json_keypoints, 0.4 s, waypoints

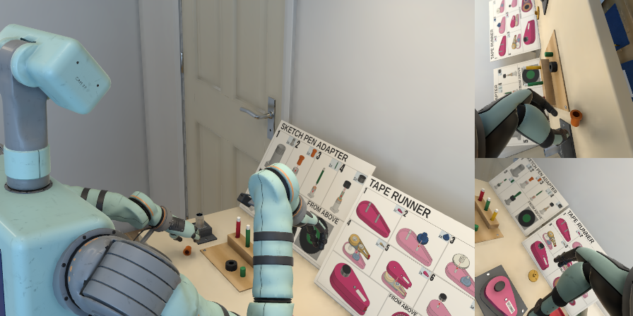R 499 -132 225, 0 0 -100, 100 0 0, 81, tips 13 -10 103, 18 89 104, 3 90 105. L 537 304 46, 49 46 -74, -68 73 0, 17, tips 13 -19 104, 13 -60 105, 5 -37 62. Camera -273 -811 851, 61 69 -38, 75 -66 0
{"right": {"points": [499.0, -132.1, 345.1, 448.4, -132.3, 225.2, 549.0, -132.3, 225.0], "thumb": [12.6, -10.3, 103.3], "index": [17.8, 89.0, 104.3], "middle": [3.4, 89.6, 105.3]}, "left": {"points": [477.5, 249.3, 135.1, 524.1, 317.8, 46.3, 549.3, 290.7, 46.3], "thumb": [12.9, -18.9, 104.3], "index": [12.9, -60.3, 105.1], "middle": [5.3, -36.6, 62.5]}}

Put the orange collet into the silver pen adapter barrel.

{"right": {"points": [498.9, -131.9, 345.1, 448.3, -132.1, 225.2, 548.9, -132.1, 225.0]}, "left": {"points": [475.2, 252.7, 100.8, 524.0, 319.2, 11.7, 548.1, 291.1, 11.6], "thumb": [13.0, -20.2, 104.3], "index": [12.8, -59.5, 105.1], "middle": [5.3, -36.6, 62.6]}}
